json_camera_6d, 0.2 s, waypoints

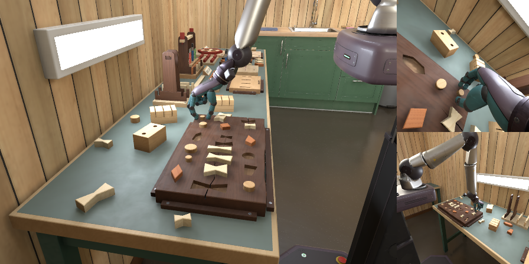R 14 -58 985, -1 90 44, -99 -6 10, 26, tips 15 27 124, 24 67 125, 6 68 125, -10 40 61, -22 40 55. Base. Camera 429, -1 -90 -43
{"arm": {"position": [0.014, -0.058, 0.985], "rotation": [-0.114, 0.433, -0.894, -0.993, -0.061, 0.098], "gripper": 0.026, "thumb": [0.015, 0.027, 0.124], "index": [0.024, 0.067, 0.125], "middle": [0.006, 0.068, 0.125], "ring": [-0.010, 0.040, 0.061], "little": [-0.022, 0.040, 0.055]}, "base": [0.000, 0.000, 0.000]}

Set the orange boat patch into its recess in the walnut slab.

{"arm": {"position": [0.016, -0.066, 0.986], "rotation": [-0.114, 0.440, -0.891, -0.993, -0.063, 0.097], "gripper": 0.027, "thumb": [0.015, 0.026, 0.125], "index": [0.024, 0.068, 0.126], "middle": [0.006, 0.068, 0.125], "ring": [-0.010, 0.039, 0.064], "little": [-0.021, 0.038, 0.058]}, "base": [0.000, 0.000, 0.000]}
